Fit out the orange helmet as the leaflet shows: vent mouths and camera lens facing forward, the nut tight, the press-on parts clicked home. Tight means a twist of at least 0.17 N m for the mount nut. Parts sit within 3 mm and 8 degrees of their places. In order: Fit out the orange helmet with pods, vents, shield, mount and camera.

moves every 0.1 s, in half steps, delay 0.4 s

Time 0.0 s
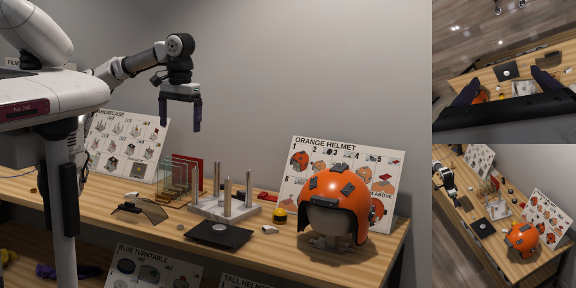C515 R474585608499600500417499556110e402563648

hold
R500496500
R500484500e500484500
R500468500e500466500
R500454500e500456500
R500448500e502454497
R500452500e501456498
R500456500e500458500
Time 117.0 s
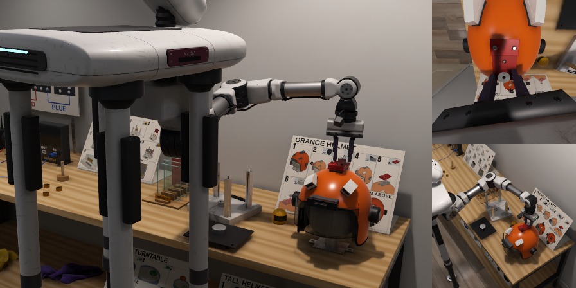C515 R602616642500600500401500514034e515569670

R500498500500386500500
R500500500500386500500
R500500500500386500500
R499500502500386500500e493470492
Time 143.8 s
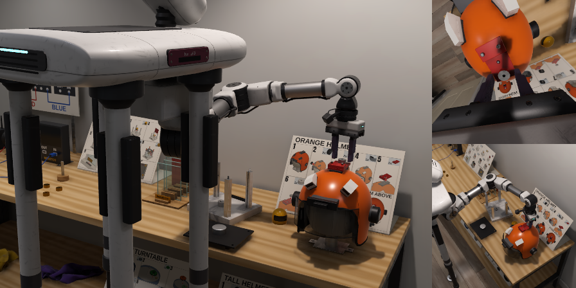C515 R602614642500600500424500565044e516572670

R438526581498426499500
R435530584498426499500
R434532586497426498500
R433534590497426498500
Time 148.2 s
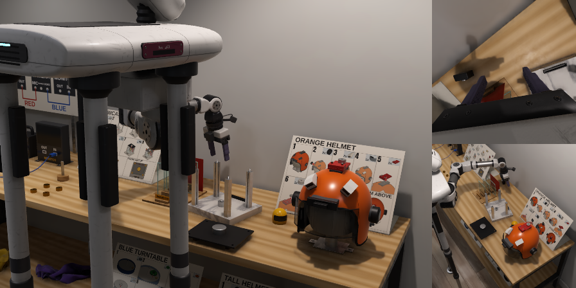C515 R506649757517598514564500423078e427591690

R443532564509500492500
R438534568510500490500
R439532566510500490500
R444528560509500492500
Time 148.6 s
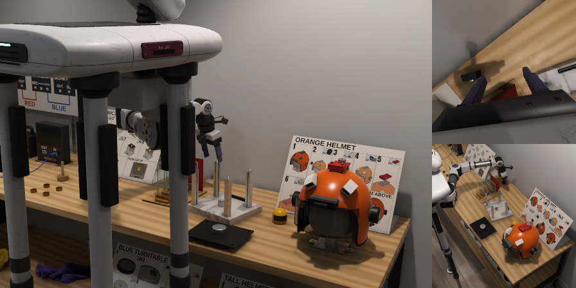C515 R498654766522596517564499423078e425594688

R455526551506500492500
R463520542506498492500
R473514532
R484508518504500498500
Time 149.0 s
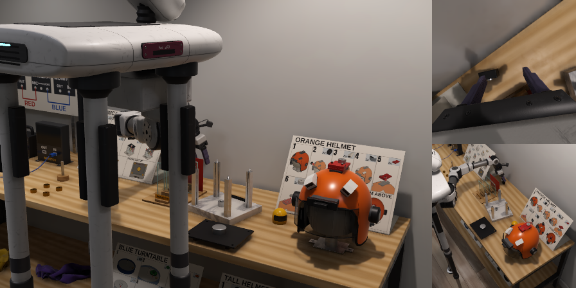C515 R486661780529593523564499423078e424600687

hold
hold
hold
R497514498
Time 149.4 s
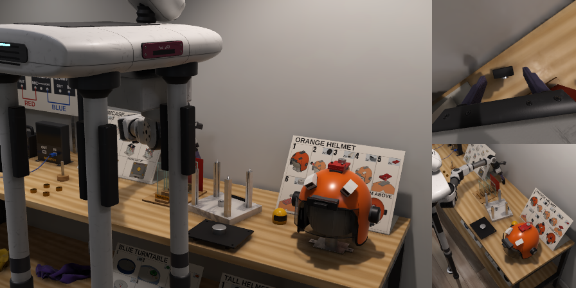C515 R479665788533591526564499423078e427604688

R495530496
R499542502
R504544505
R510540507
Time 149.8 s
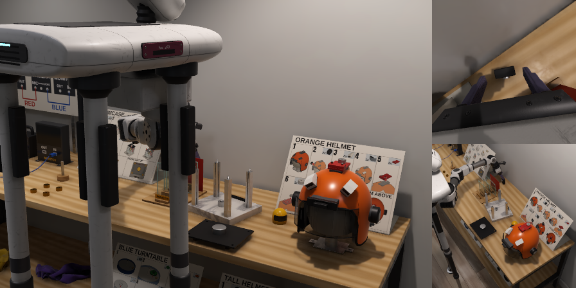C515 R478665788533590527564500423078e427604688

R512536507
R510528507
R508520506
hold
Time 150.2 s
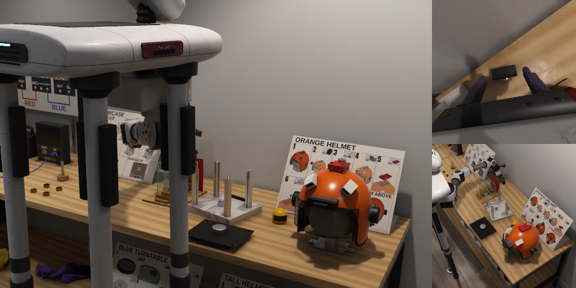C515 R478672789533590527564499423078e429608688

R502502501
hold
R500500500500500500460
R500502500500500500460
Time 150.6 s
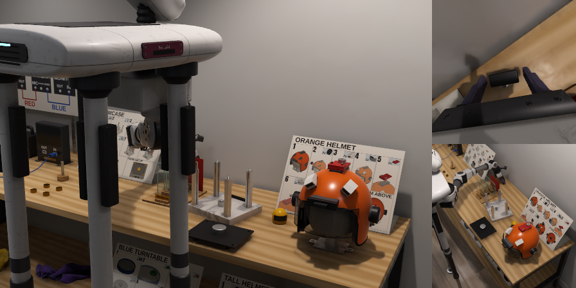C515 R480679790533590527564499423078e434611689

R500502500500500500460
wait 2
R500500500500500500460
R500500500500500500490
R500500500500500500490
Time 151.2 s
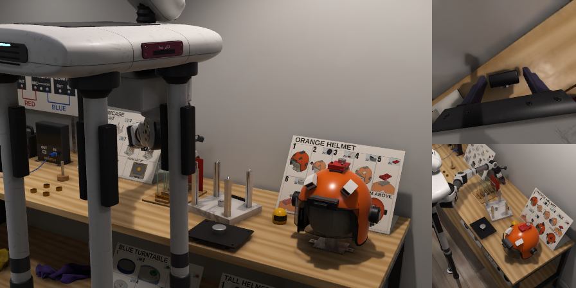C515 R480679790533590527564499423078e434611689

R500500500500500500490
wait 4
R500478500
R501454498
R509434489500492500500
R518426476500482500500
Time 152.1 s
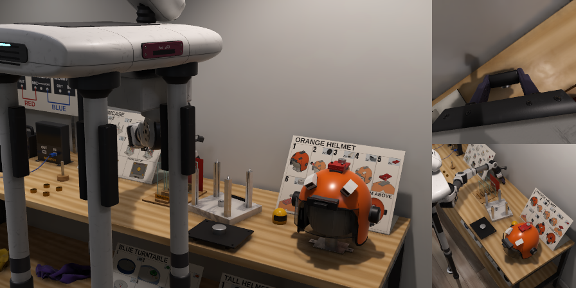C515 R480679790533590527564499423055e434611689

R535426454498478499500
R550428435498480499500
R558434421498482499500e455472480
R563438418498484499500e467474484
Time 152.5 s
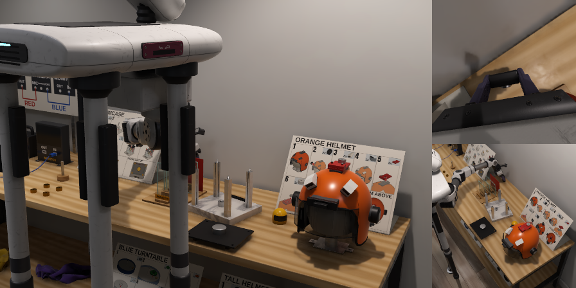C515 R481671790532590528566500424055e430607689

R566446414498486499500e477472490
R567450413500488500500e485464496
R568452411500490500500e493468500
R570454410498492499500
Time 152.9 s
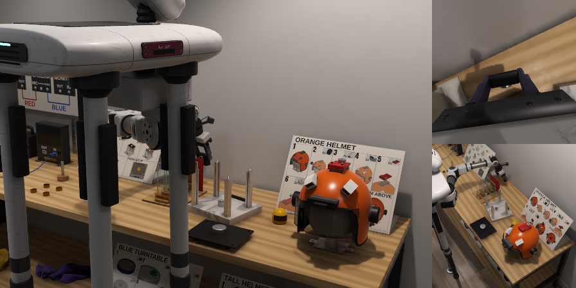C515 R492654774527591533577499437055e419599685

R571454408498494499500
R571456408500496500500
R569458407500496500500
R570462405
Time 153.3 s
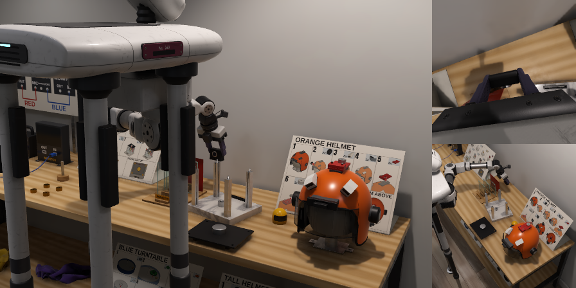C515 R506644755524590535583500444055e416593684

R569462407498498499500
R570462405
R570464405
R569464404
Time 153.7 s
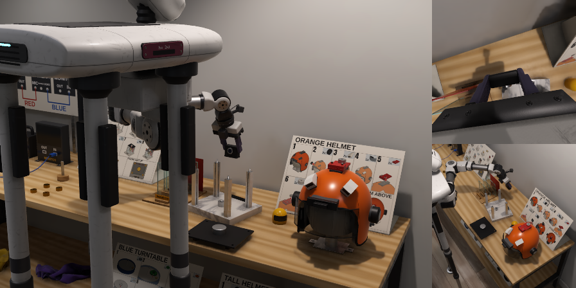C515 R520635735523590536585500447055e419587686

R567466403
R567466403
R567468403
R567468403499502502500
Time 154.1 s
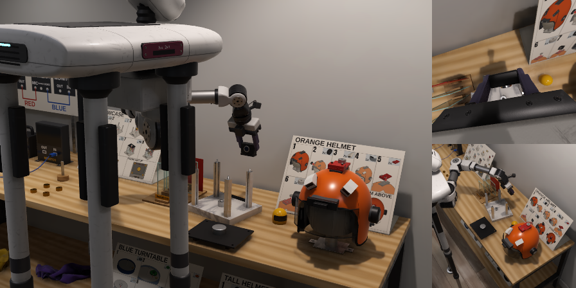C515 R535627715523590536585499448055e428581690

R566468402
R566468402
R566468402
R564468400
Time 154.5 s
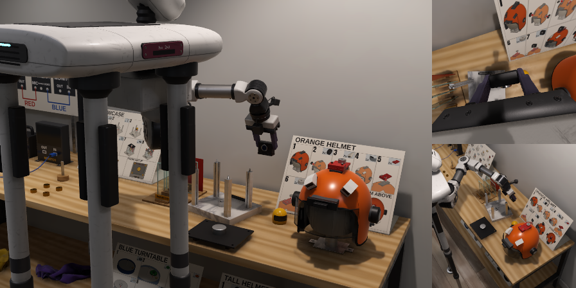C515 R549620694523590536585499448055e445574695

R563468399
R563468399
R561468398499500502500
R560468400499498502500
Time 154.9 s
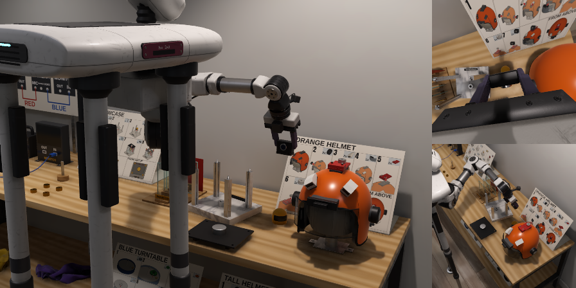C515 R561614675523590536585500447055e467567695

R558470398500496500500e606478448
R554470400501496498500
R548472411501494498500
R541476423500494500500
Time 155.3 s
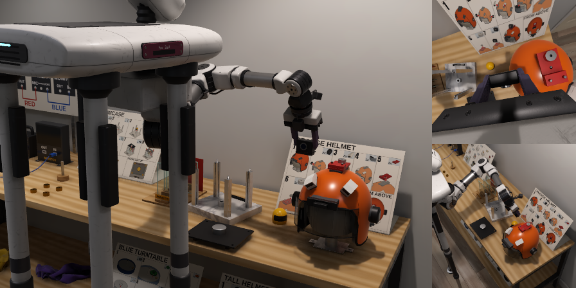C515 R576606651522591536585500447055e490560689

R532482439500496500500
R524486453500496500500
R512490474
R505496491
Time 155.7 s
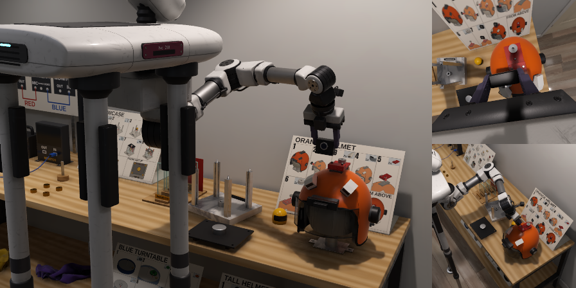C515 R587600630521590537587500451055e511555677

R500500500
hold
hold
hold
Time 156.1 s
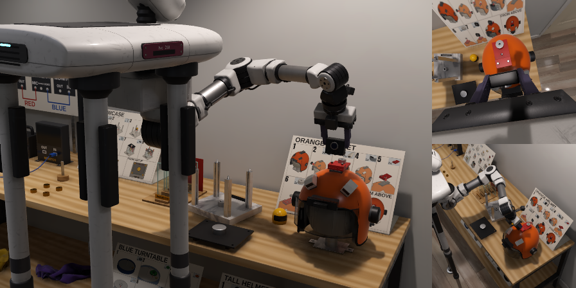C515 R591597622519590538588501453055e520552669

R506504515
R514512528
R516518535
R516522535500502500500
R512522530
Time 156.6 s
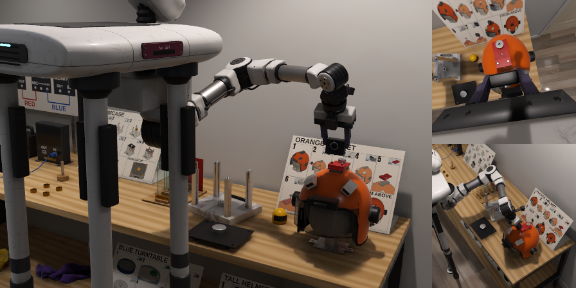C515 R591598622520590538588500453055e520552669

R509524522
R504522511
R502518504
R500514500
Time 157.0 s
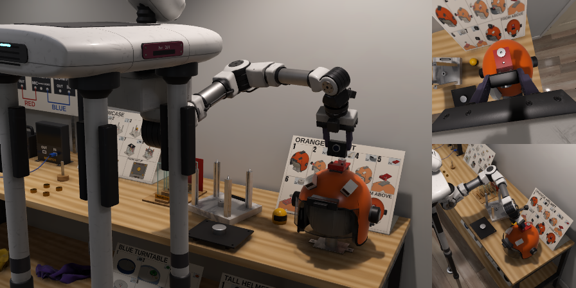C515 R594602629520591537588501452055e519555672

R500514500
R500514500
R500514500
R500518500
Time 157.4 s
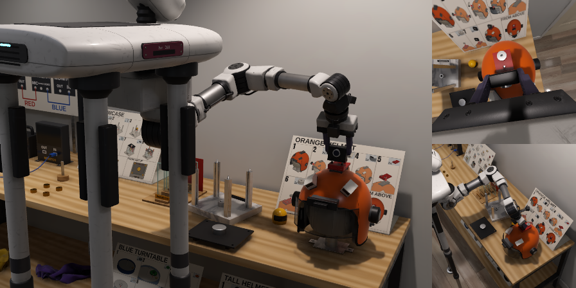C515 R595606632520591537588500452055e518557673

R500522500
R500530503
R500536503
R500538503
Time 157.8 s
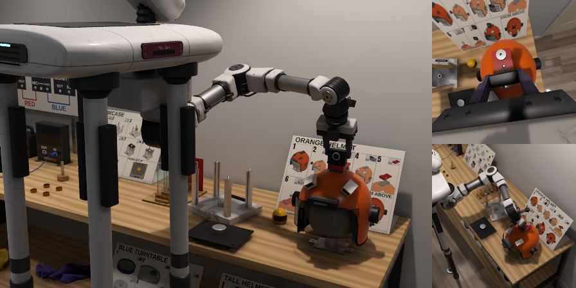C515 R595608631520590538588500452055e518558673

hold
hold
R499520502498500503500
R500506500
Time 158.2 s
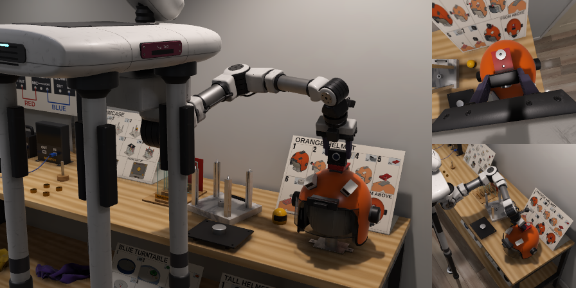C515 R595609631521590538588499452055e518558673

R500498500
R498494499
R498492499
hold
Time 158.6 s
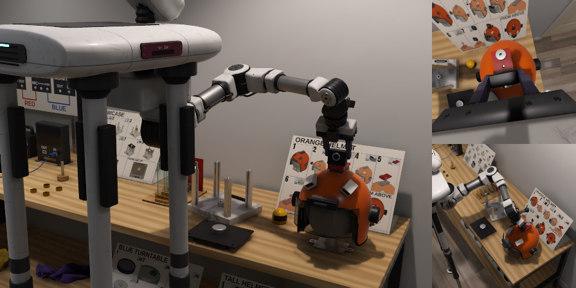C515 R595609631521590538588500452055e518558673

hold
R500496500
R500498500499500502523
R500500500
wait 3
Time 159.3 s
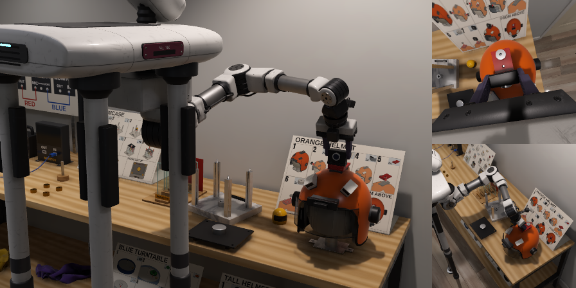C515 R595609631521590538588500452055e518558673

hold
hold
hold
hold
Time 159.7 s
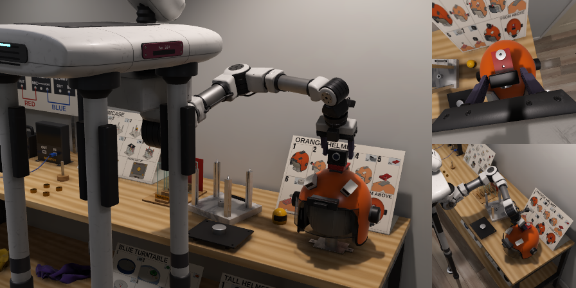C515 R595609631521590538588500452075e518558673

R496482492e502498497
R489462484
R481444475
R470436470
R451436465
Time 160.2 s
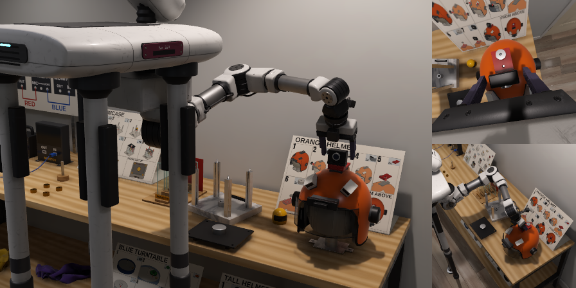C515 R595608631520590538588500452078e518558673

R433442466499500502532
R426456468
R427470474
R437482480
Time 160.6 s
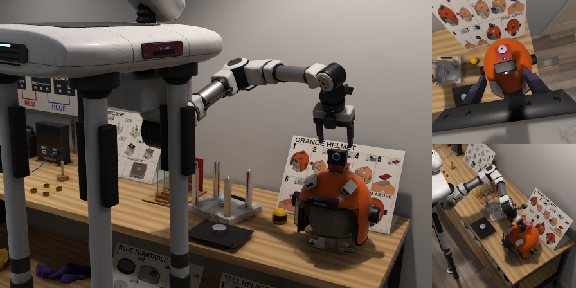C515 R590596626521590537588500452078e518553672

R451488485e488492506
R472494491e495498504
hold
R499500502
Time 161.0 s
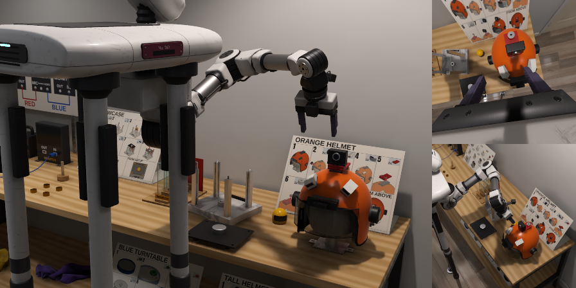C515 R575588619521591537588500452089e512547672

hold
hold
hold
hold
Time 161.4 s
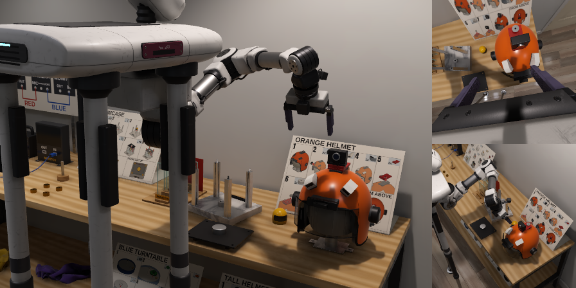C515 R570587618520591537588500452110e510546673

hold
hold
hold
hold
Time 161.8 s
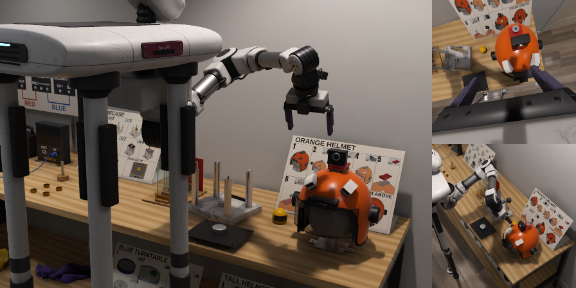C515 R570586618520591537588500452110e510546673

hold
hold
hold
hold
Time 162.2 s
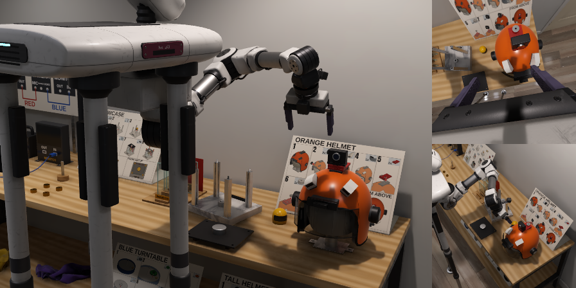C515 R570586618520591537588500452110e510546673

done
